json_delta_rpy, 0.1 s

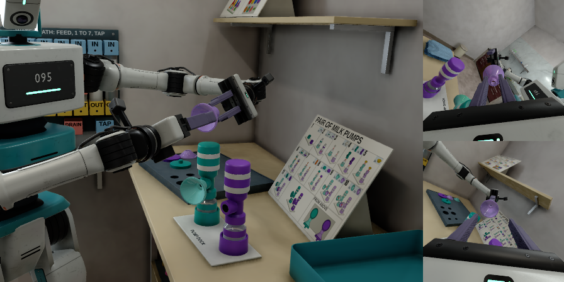R 490 114 310, 0 100 0, 86 0 50, 90. L 469 245 318, 0 -99 -12, -50 -10 86, 29. Base. Camera 999 -733 529, -46 85 -25, 87 49 3

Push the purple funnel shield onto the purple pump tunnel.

{"right": {"grip": 0.71}, "left": {"position": {"x": 7.3, "y": -15.6, "z": -1.3}, "rotation": {"roll": -2.5, "pitch": -0.4, "yaw": -0.1}, "grip": 0.15}}
